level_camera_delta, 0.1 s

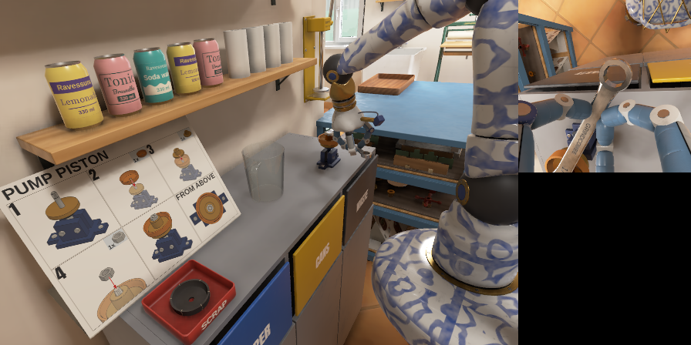R 246 383 797, 25 96 14, -93 28 -24, 7, tips 0 -23 134, 5 2 133, -4 3 132. Base. Camera 485, -4 48 88, 100 8 0

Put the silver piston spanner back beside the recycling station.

R491499497500502501507t500524482i476487471m523486472 B500500500
